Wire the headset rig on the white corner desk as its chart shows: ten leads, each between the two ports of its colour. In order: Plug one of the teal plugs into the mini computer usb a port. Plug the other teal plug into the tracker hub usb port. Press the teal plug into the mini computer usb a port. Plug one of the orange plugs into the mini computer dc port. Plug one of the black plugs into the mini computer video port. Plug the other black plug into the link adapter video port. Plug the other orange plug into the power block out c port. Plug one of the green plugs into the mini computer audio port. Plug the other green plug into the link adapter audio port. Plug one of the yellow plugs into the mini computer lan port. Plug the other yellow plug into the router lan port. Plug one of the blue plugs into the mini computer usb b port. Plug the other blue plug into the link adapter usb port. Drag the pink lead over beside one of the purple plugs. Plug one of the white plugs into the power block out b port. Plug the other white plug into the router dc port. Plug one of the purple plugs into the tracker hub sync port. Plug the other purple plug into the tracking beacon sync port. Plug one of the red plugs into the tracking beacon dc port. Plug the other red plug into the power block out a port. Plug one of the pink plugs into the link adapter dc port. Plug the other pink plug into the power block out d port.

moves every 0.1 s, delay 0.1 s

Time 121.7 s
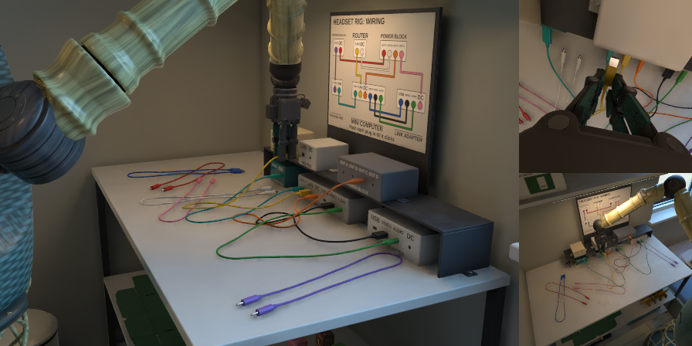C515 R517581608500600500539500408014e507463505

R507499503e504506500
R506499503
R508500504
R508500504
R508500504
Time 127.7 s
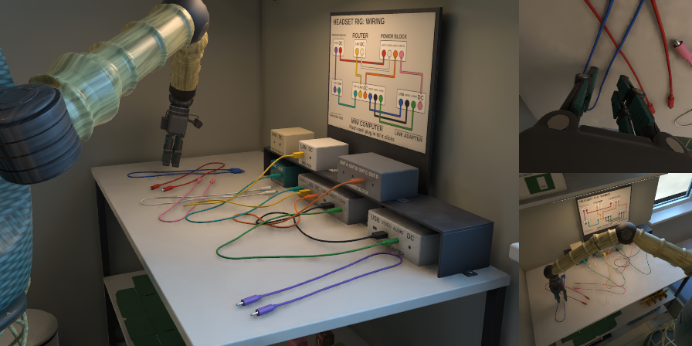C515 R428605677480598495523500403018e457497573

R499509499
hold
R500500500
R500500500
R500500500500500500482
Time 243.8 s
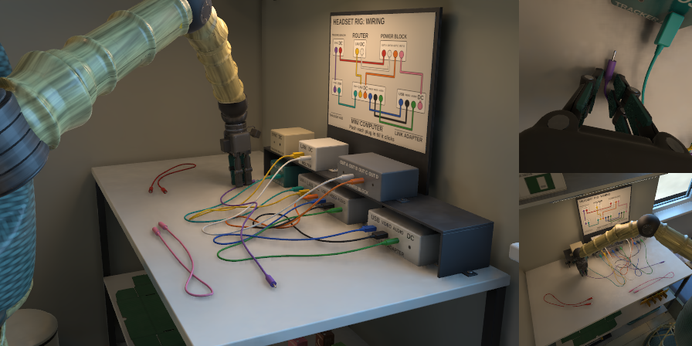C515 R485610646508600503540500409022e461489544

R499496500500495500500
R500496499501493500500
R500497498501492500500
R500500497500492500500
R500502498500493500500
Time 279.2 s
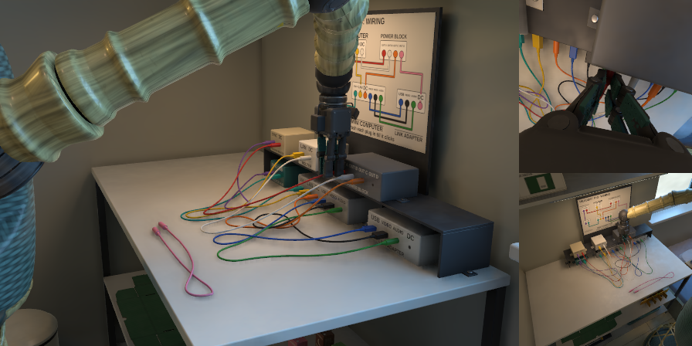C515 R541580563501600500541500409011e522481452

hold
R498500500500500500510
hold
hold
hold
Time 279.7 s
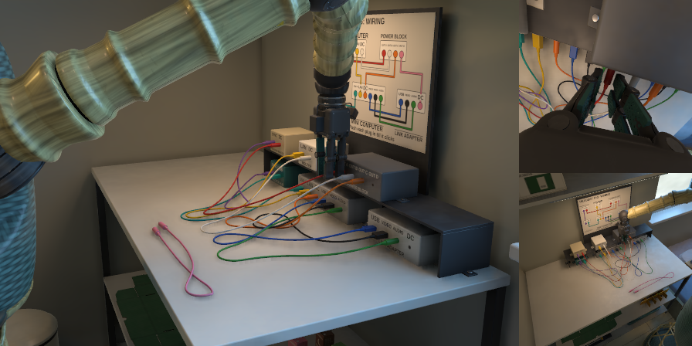C515 R541580563501600501541500409021e522480452

R499498500
R494489498500499500500
R486482497500496500500
R471486494500488500500e497492490
R458495493499481500500e498495489
R450502492499476500500e499496490
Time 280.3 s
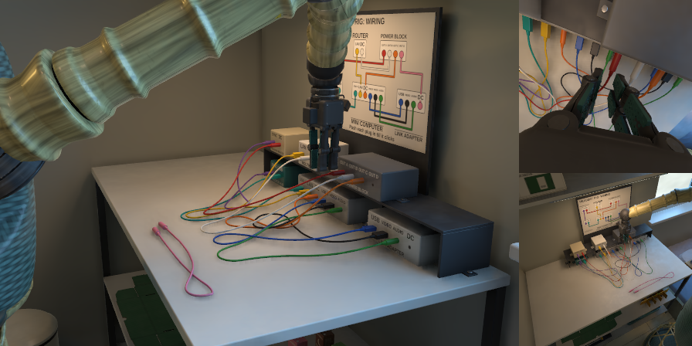C515 R532575561501600501552500414021e520477448

R446503492500474500500e499496492
R444505492500473501500e499497495
R444508493500473501500e499500500
R445513495500472501500e500502506
R446515497500472500537e501502511
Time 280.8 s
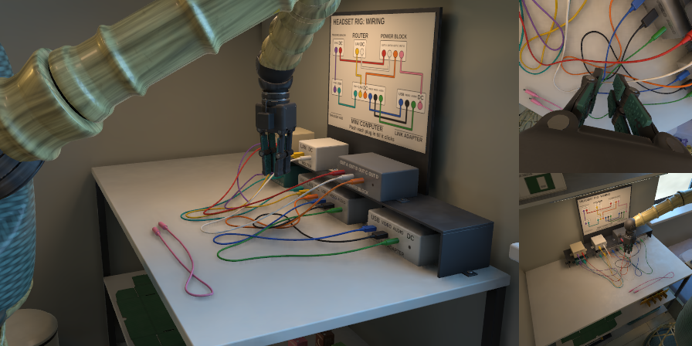C515 R503578556501600501586499449021e519475446

R446517498500473500500e501503516
R446518498500473501500e500504520
R446520499500473501500e499505523
R447521499500473501500e499506527
R448521499500473501500e498507531
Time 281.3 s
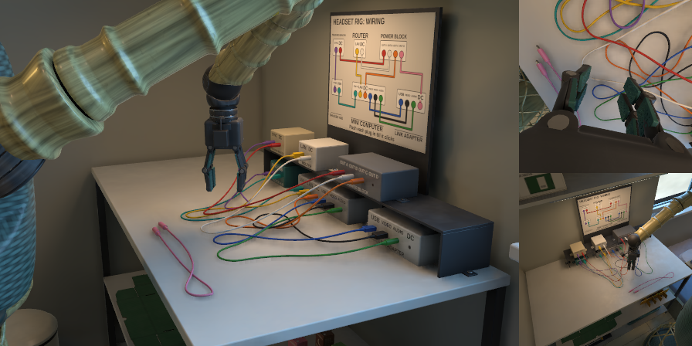C515 R474588555501600502600499498058e519477458

R449520499500474501500e497507533
R451520499500475501500e495507534
R456518500500478501500e494507533
R466513500500483500500e495506527
R475509500500488500500
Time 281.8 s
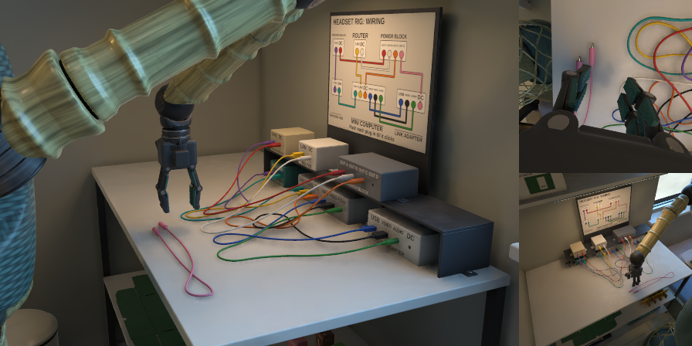C515 R449599554500600501591499542058e516480476

R487505500501493501500
hold
hold
hold
R501510501499499500466
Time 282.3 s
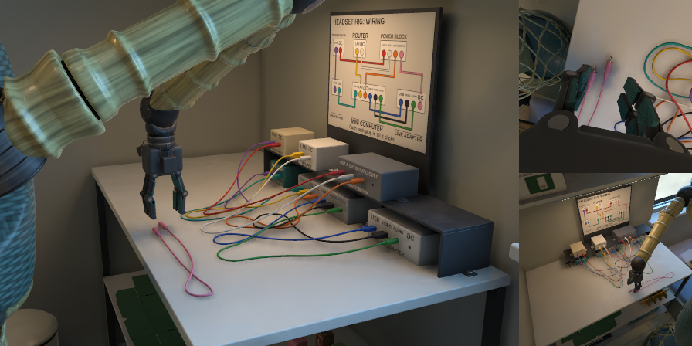C515 R444600554499600502587499550058e515481478

R503521502499497500500
R503523502500497500500e503514510
R502518501e503511506
R500512500e502508505
R500508500
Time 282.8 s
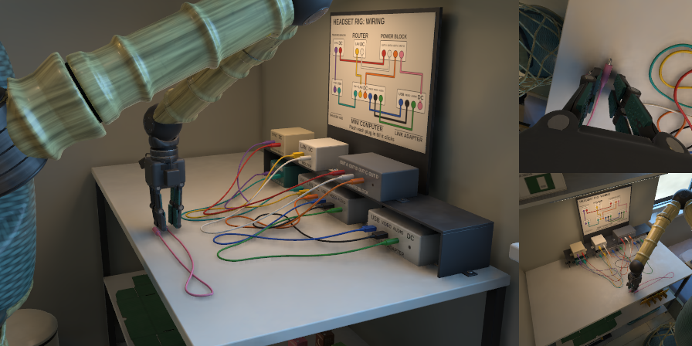C515 R445610554499600502585500553024e516486482

R500504501
hold
hold
hold
R500503501501500500490
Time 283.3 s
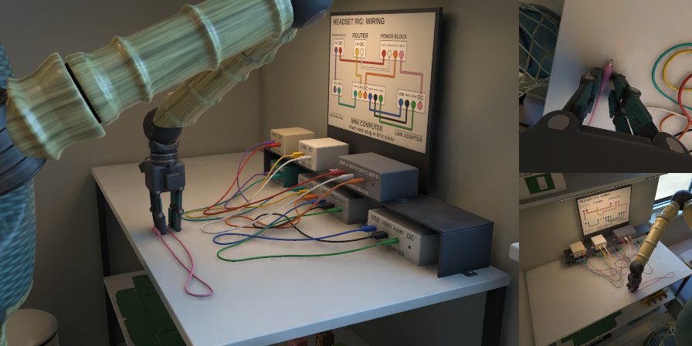C515 R445610554500600501585500553024e516486483

R500503501501500500490
R500503500501500500490
R501503501501500500493
R501503501500500500494
R501503501500500500495
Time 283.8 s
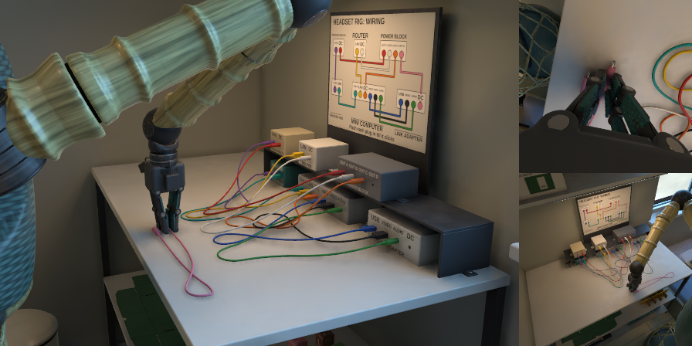C515 R445611554500600501585500553010e516486483

R501496500501500500495
R501484500
R506474496500502500500e501487480
R514470489500506500500e505487467
R525475481500511500500e508490456
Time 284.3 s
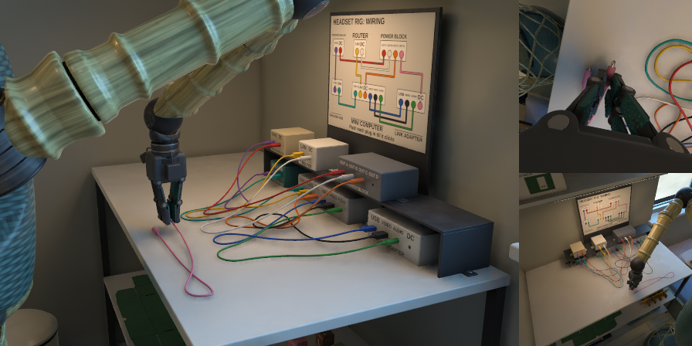C515 R448601552500600502587499549010e517481474

R535483473499515500500e511494448
R541489470499517500500e511498443
R542490469499517500500e509499442
R542491468499517500500e506501442
R543490468499518499500e505504441
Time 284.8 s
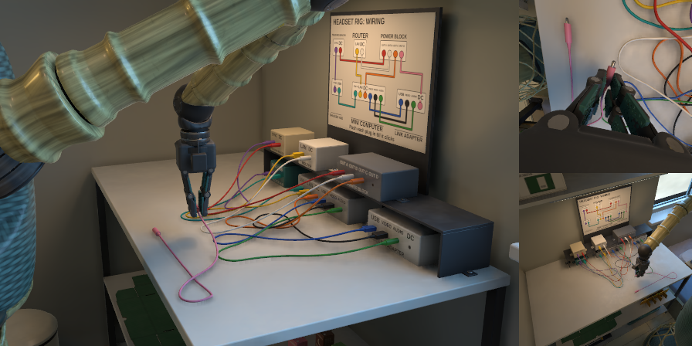C515 R470594537500600502598500521010e522480444

R543491468499518499500
R544492469499519499500
R544493470499519500500e498510447
R545494471499519500500e498514449
R546496472499521499500e497516454
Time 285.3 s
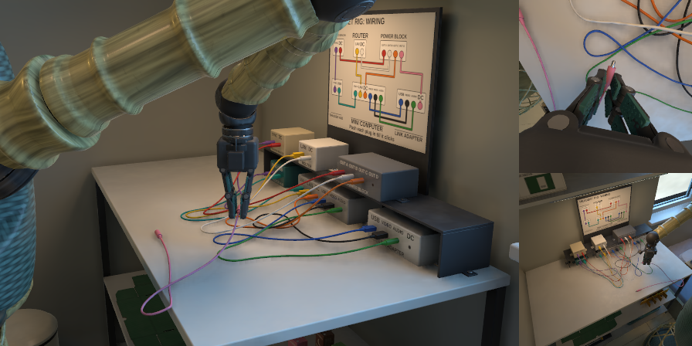C515 R494590521500600502599501486010e523486413

R548497474499522499500
R548499475499522499500
R549501477499523499500e495513470
R549504479499524500500e497515475
R550508481499525500500e498514482
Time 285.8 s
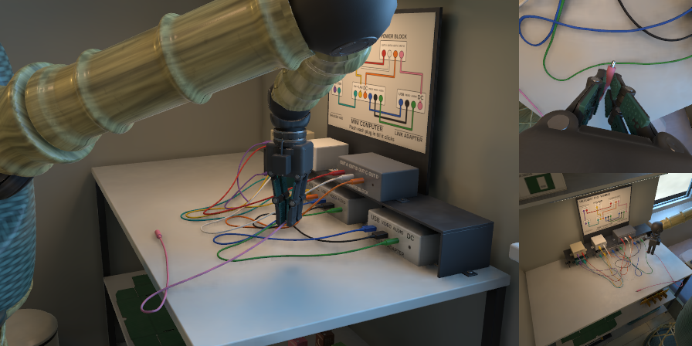C515 R520590508500600502585501447010e521495393

R551510483498526499500e500512488
R551510484499526499500e500510492
R550511486499525499500e501507496
R546513488499524500500
R539515492500519500500
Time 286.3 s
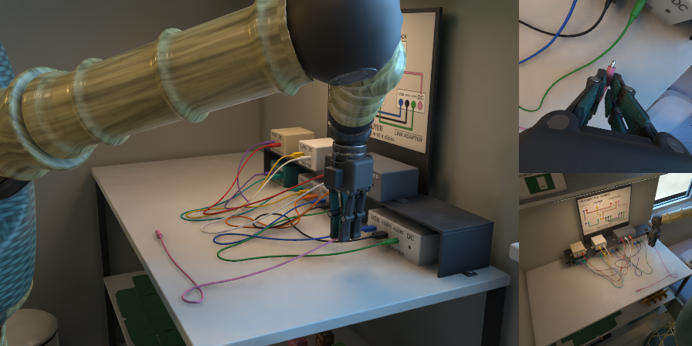C515 R546596500499600500551501414010e521500389

R530519496500512499500
R523517500500507498500
R519512505
R514506506
R506502504
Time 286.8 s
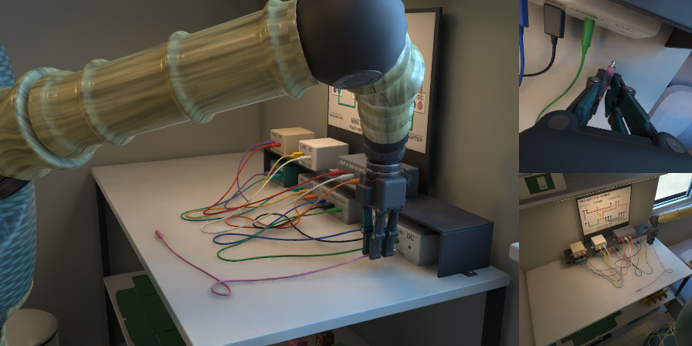C515 R559604500500600500540500409010e524501395

hold
hold
hold
hold
R506500504e503502506
R512500508e504500511
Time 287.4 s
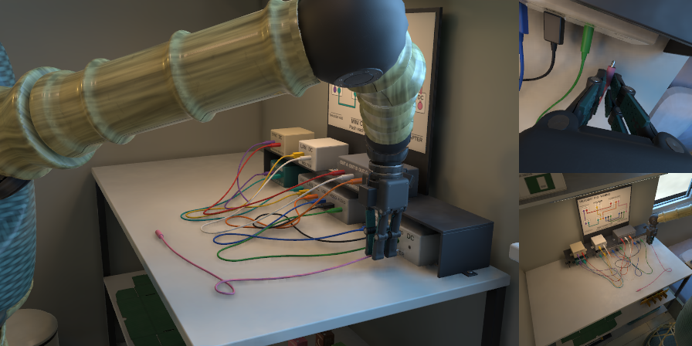C515 R559604501500600500540500409010e524501396

R513500508e504500512
R510499505500500499500
R507499503
R507499503
R507500504
